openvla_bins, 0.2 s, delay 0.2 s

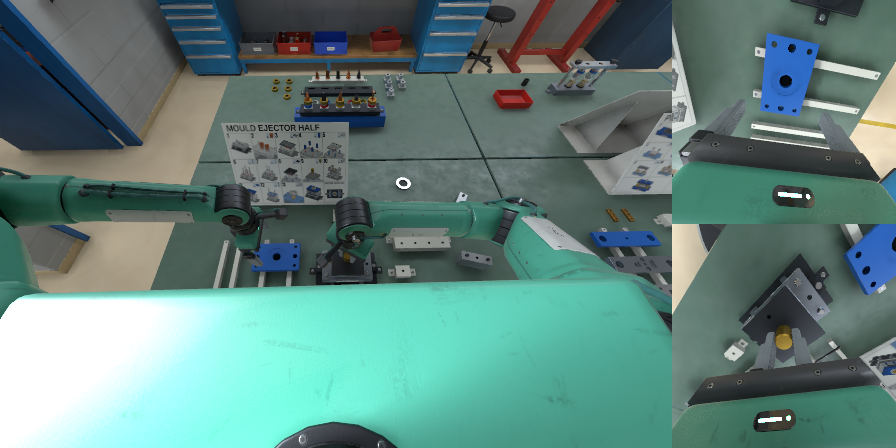R 34 90 640, 0 48 88, -85 -46 25, 24. L -222 60 668, 0 48 88, 2 88 -48, 110. Base. Head -2 61. Camera 750, 0 -48 -88

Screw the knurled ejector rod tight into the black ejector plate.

128 128 128 128 127 127 90 128 128 128 128 128 128 255 128 128 128 128 128
